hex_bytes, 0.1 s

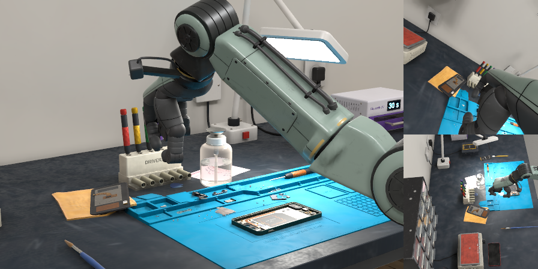R -63 287 1052, -4 100 8, -35 -9 93, 24, tips 22 25 129, 22 84 131, 8 53 89, -13 49 80. Camera 400, 0 23 97, 100 0 0

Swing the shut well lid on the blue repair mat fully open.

79783786F7EA802799D0C800812800800800800800800800800800800
